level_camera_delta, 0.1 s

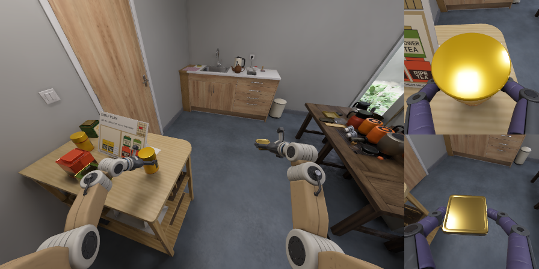R 326 463 507, -1 58 82, 100 1 1, 65, tips 0 -50 146, 0 32 147. L -306 580 509, 21 65 73, 96 0 -28, 74, tips 0 46 146, 0 -45 146. Base. Head 0 38. Camera 1565, 0 62 79, 100 0 0

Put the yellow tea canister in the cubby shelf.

R498500500500500500485t500532495i500458482 L499500500500500500485t500469494i500543489 B482548502
